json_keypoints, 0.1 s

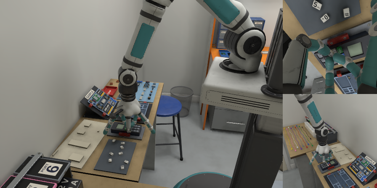R 445 228 48, 0 0 -100, 41 -91 0, 12, tips 0 -14 133, 100 -32 139, 8 12 133, -8 11 133, -102 -33 138. Base. Camera 86 924 637, 35 -81 -47, -92 -40 0
{"arm": {"points": [445.0, 227.8, 167.7, 438.4, 242.3, 47.7, 451.4, 213.3, 47.7], "thumb": [0.0, -13.6, 133.0], "index": [100.1, -32.4, 138.9], "middle": [8.3, 11.6, 133.3], "ring": [-8.4, 10.9, 133.1], "little": [-101.9, -33.4, 138.1]}, "base": [0.0, 0.0, 0.000]}

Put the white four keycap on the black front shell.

{"arm": {"points": [441.5, 213.7, 158.8, 439.1, 223.3, 38.8, 443.4, 203.8, 38.8], "thumb": [0.0, -10.6, 130.7], "index": [99.8, -32.3, 139.1], "middle": [7.4, 8.7, 131.8], "ring": [-6.4, 9.9, 132.1], "little": [-99.9, -32.4, 139.1]}, "base": [0.1, 0.0, 0.000]}
